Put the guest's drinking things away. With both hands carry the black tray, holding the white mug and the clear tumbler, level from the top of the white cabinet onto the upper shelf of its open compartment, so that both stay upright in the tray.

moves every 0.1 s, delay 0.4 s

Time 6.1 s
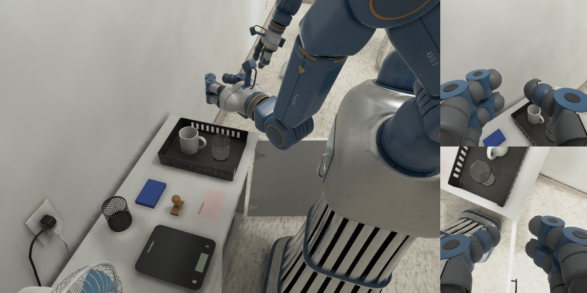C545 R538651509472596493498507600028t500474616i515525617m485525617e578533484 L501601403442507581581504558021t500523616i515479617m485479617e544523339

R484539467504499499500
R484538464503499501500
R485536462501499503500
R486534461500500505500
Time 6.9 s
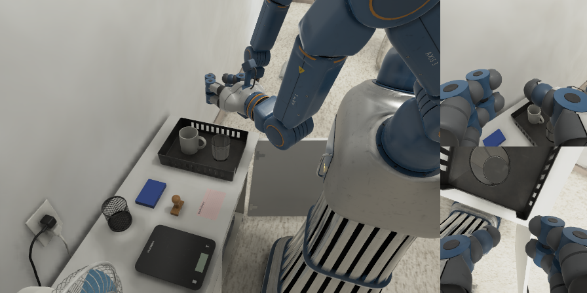C545 R522686482484599502499498600028t500474616i515525617m485525617e554561468 L501601403442507581581504558021t500523616i515479617m485479617e544523339

R488526456492507505500
R489522458491507503500
R491518463491507502500
R494514470492507502500
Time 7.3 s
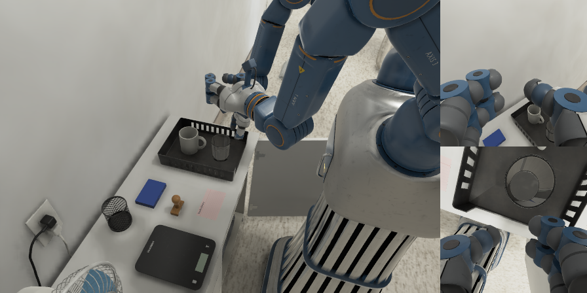C545 R516700463476597498503503600028t500474616i515525617m485525617e553575472 L501601403442507581581504558021t500523616i515479617m485479617e544523339

R496510479494505501500
R497506488496503500500
hold
hold
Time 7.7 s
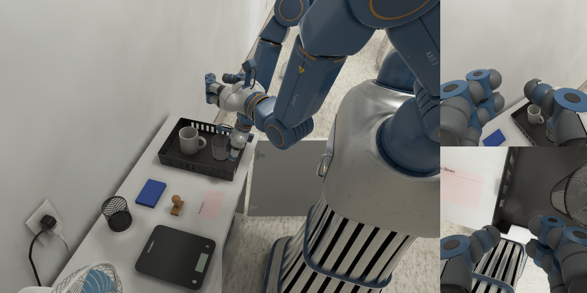C545 R512709446472595489513515598028t500474616i515525617m485525617e553588473 L501601403442507581581504558021t500523616i515479617m485479617e544523339

hold
hold
hold
R497505499
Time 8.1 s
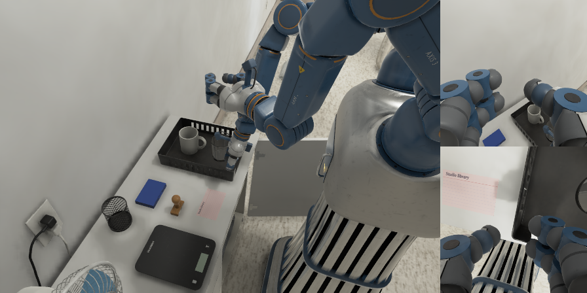C545 R510711442471595486517520596028t500474616i515525617m485525617e553591472 L501601403442507581581504558021t500523616i515479617m485479617e544523339

R493513499
R491521499
R490525500t500503500i500497500m500497500
R491525500t500506500i500495500m500495500
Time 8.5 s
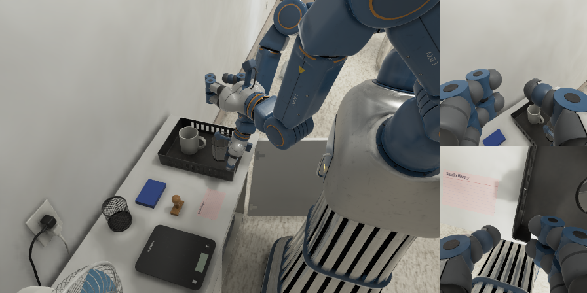C545 R510711442471595485517520596028t500474616i515525617m485525617e553591471 L501601403442507581581504558021t500523616i515479617m485479617e544523339

R493522501i500495500m500495500
R495517501t500506500i500495500m500495500
R497512501t500506500i500494500m500494500
R498506501500500501500t500506500i500494500m500494500
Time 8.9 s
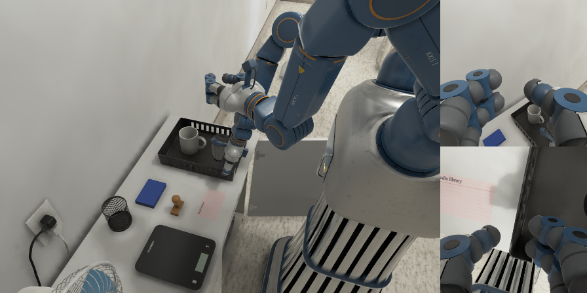C545 R506721442471595485517520596026t500475616i515524618m485524618e551600461 L501601403442507581581504558021t500523616i515479617m485479617e544523339

Rt500506500i500494500m500494500
Rt500506499i500493502m500493502
Rt500506500i500493502m500493502
Rt500506500i500492500m500492500
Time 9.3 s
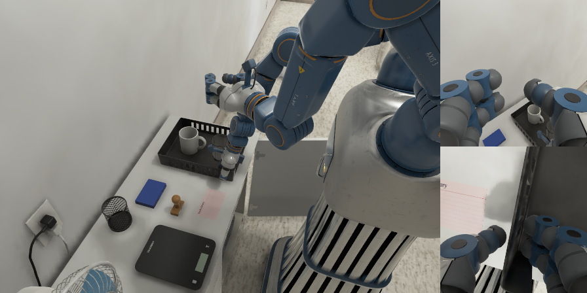C545 R504728442471595485517520596014t500482616i515518618m485518618e552606456 L501601403442507581581504558021t500523616i515479617m485479617e544523339

Rt500500499i500497498
R502500500t500508494i500490494m500492495 L500501500
R507501502501497499500t500516487i500483490m500486491 L500505501500502501500
R514500505502494499500t500522482i500478486m500481487 L501511503499504503500
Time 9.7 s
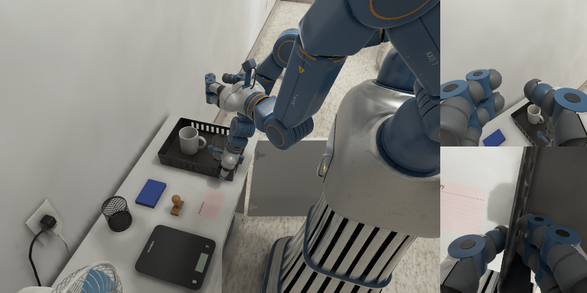C545 R504728442470594485517520596003t500488617i515514621m485513621e552606457 L501601403442507581581504558021t500523616i515479617m485479617e544523339

R521499510502489500500t500520483i500479487m500482488 L503521506499505504500
R526499514502485500500 L504529509499506505500
R526499516503483500500 L504537512499506506500
R525499516502482500500i501479486m500483489 L504543512500506506500
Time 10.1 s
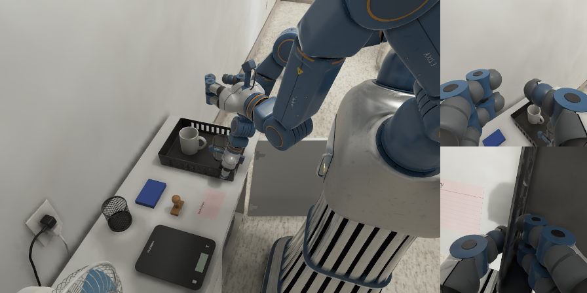C545 R506728443471595486514519597000t500489616i515512620m485510620e552606459 L501603404444507582583505556021t500523616i515479617m485479617e542526339

R523499516502482500500 L505546512
R522499517502482500500 L506547513500500502500e476550515
R522499517502481500500m501485490 L506547514501497500500e480551517
R521499518502481500500 L506547513501494498500
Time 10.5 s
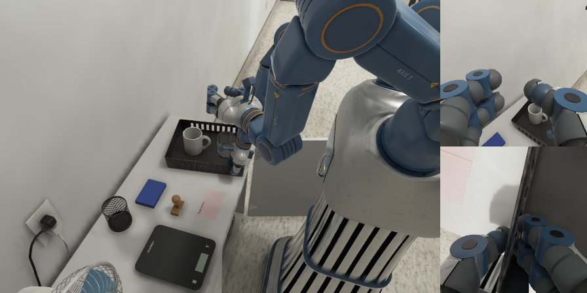C545 R518728450475595484490514599000t500489615i514512621m484508619e557604473 L502619409452503588587513548021t500523616i515479617m485479617e530542343

R519499519502481500500 L505547512501491495500
R518499519502481500500 L505547511501489493500
R517499520502481501500i502477485m501486491 L506547512501488491500
R517499520502482501500 L506546512500488489500e500545512
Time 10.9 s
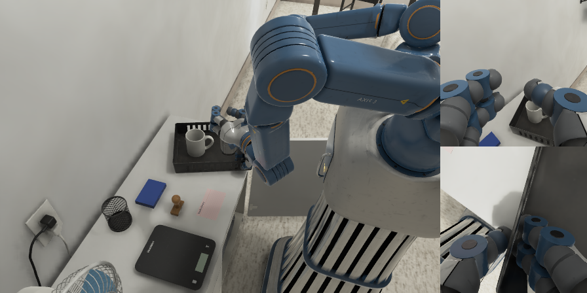C545 R527728457478596482464510593000t500489615i514512621m484508619e561603481 L505640414449501586585513551021t500523616i515479617m485479617e521565349

R516499521502482501500 L505545511500489488500e502539514
R515499521502481501500 L504544511499490487500
R514499521501481501500 L503543512498491486500
R513499522501482501500m501488492 L503544511497493485500
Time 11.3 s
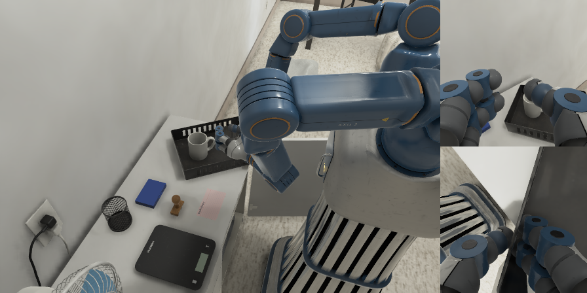C545 R534728465482596480443506582000t500490615i514513621m484507619e565602488 L507658419437507577577503563021t500523616i515479617m485479617e519587354

R513499523501482501500 L503544512496496485500
R514499523501481501500 L502543512495499484500
R513499524501481502500i503476484 L502539511494502485500
R512499524501482502500 L501535510494505487500
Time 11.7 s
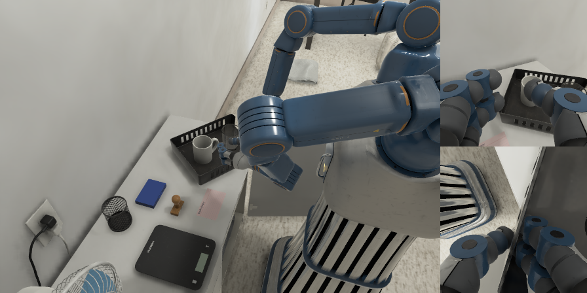C545 R540728474485596478424503564000t500490615i514513621m484507619e569601493 L508678424429521567567490574021t500523616i515479617m485479617e521601358

R511499524501482502500 L501529508495506489500
R510499523501483502500 L500522505496506491500e501501508
R508499517501486501500 L500515504497505494500e501500507
R505499512500490500500 L500510503498504496500e501501504
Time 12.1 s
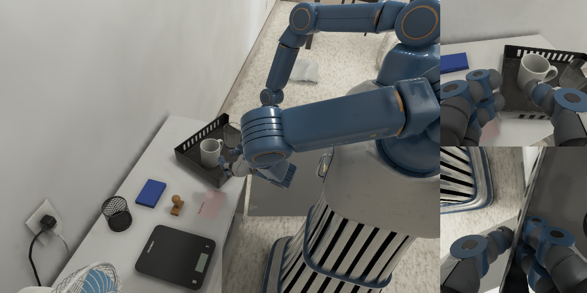C545 R546728484488596476409499542000t500490615i514513621m484507619e575602499 L509696429436542564564482575021t500523616i515479617m485479617e523606363

R503499506500495500500 Le500500502
hold
L500499500
Rt499519485i503475483m501489493
